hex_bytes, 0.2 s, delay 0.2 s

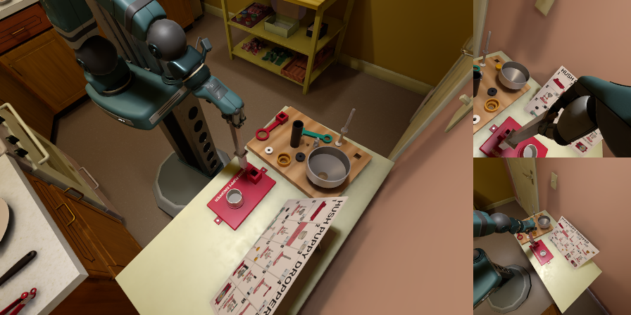R -61 463 391, 4 100 6, 78 0 -62, 5, tips 16 32 124, 16 60 125, 7 45 63. Base. Camera 788, -10 85 52, 99 11 0

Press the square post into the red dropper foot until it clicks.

8288797BD80681380EFFF800800800800800800800800800800800800
